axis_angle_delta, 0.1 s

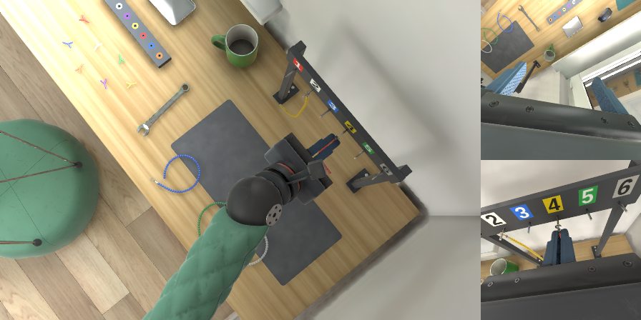R 987 133 321, 62 61 -50, 70 -71 0, 3. L 662 440 590, 0 0 -100, 0 100 0, 110. Camera 836 -13 1200, -1 11 -99, 99 11 0

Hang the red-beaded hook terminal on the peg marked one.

right position: -0.6 -0.6 0.1; gripper: 0.4
left position: 0.0 0.0 0.0; rotation: 0.72 -0.70 0.03 0.1
